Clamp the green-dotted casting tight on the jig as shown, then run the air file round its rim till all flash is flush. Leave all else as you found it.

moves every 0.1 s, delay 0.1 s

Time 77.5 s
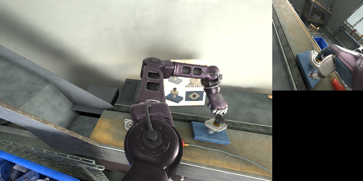C542 R599612335513599505536500407032t513506604i515564605m506537562r491534556l482534549e517560346 E428542

R501500483i500512500
R493500483i498512500
R486499485
R482499490i496506499
R480499495i496500499
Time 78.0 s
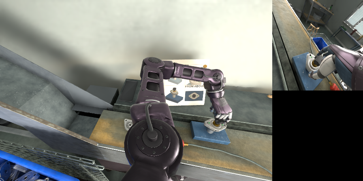C542 R597612328513599505536500407040t513506604i515580605m506537562r491534556l482534549e514560346 E428542

R481500503i497496500
R484500508i497493500
R490500513i499490501
R497500515i500488501
R505500516i502487502
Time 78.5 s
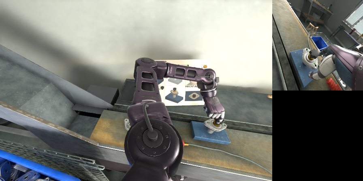C542 R591612333512599504535500406040t513506604i510579604m506537562r491534556l482534549e509561347 E428542

R512500514i503486502
R519500510i503489501
R523501503
R519500495501499500500i502502500
R513499489i502507501
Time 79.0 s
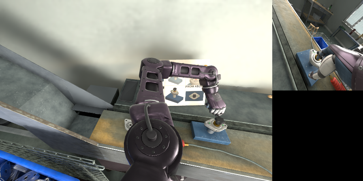C542 R598612336513599504536500407030t513506604i513561605m506537562r491534556l482534549e516560346 E428542

R507499485i501510501
R500500484i500510500
R493500483i499510500
R486500485i499510499
R481499489i496508499
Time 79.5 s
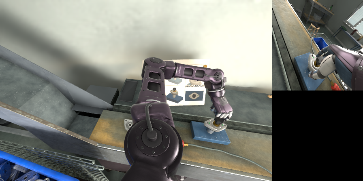C542 R599613329513599505537500407038t513506604i517575606m506537562r491534556l482534549e515560346 E428542

R478499495
R481500503i496497500
R484500508i497493500
R491500513i498491501
R497500515i500489501
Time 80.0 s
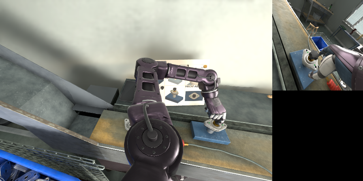C542 R592613331513599505536500407041t513506604i510581604m506537562r491534556l482534549e509561347 E428542

R505500515i502488501
R511500514i503487501
R513500510i503488501
hold
Ri502500501
